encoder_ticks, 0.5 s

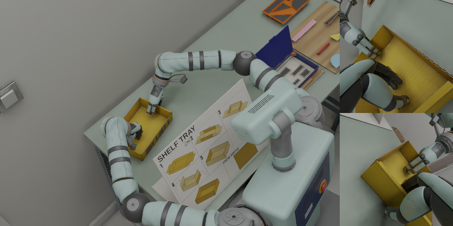R joints 92 44 -67 62 140 -80 -42, 633 -84 870, 7 2 -100, -7 100 2, 20, tips 12 25 104, 16 58 105, 3 57 104. L joints 88 40 -57 68 123 -88 -19, 620 75 867, 2 13 -99, -7 99 13, 23, tips 12 -22 104, 18 -58 105, 3 -57 105. Torso joints 149. Base. Camera -54 661 2340, 36 -43 -83, -82 -57 -6
3095,2544,1288,2752,3637,1137,1576,20,12,25,104,16,58,105,3,57,104,3052,2508,1401,2821,3448,1047,1831,23,12,-22,104,18,-58,105,3,-57,105,149,0,0,2048

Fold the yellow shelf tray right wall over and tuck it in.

3079,2549,1321,2754,3668,1143,1557,21,12,22,104,17,57,105,3,56,105,3046,2504,1394,2815,3436,1048,1825,25,12,-22,104,18,-62,107,3,-57,106,148,0,0,2048
